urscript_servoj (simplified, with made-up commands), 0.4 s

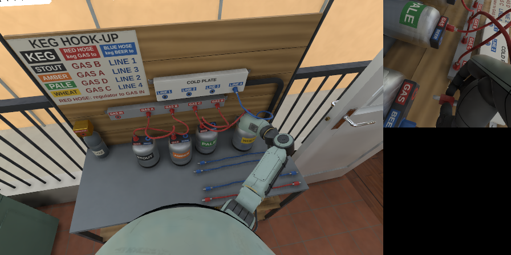R joints 45 25 76 69 -70 -146, 702 -341 271, 88 -30 -37, 34 94 6, 6, tips 22 37 128, 24 70 130, 8 54 75, -13 52 67. Torso joints 698. Base. Camera 106 -7 953, 63 -5 -78, -9 -100 0
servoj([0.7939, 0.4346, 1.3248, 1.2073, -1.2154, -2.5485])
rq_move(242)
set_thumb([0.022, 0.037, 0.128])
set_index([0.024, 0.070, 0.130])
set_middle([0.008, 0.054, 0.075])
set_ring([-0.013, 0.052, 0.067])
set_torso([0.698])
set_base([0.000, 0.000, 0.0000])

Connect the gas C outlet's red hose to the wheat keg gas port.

servoj([0.7650, 0.4900, 1.2347, 1.2080, -1.1744, -2.5675])
rq_move(255)
set_thumb([0.024, 0.050, 0.123])
set_index([0.026, 0.059, 0.124])
set_middle([0.008, 0.054, 0.076])
set_ring([-0.013, 0.051, 0.067])
set_base([0.000, 0.000, 0.0002])
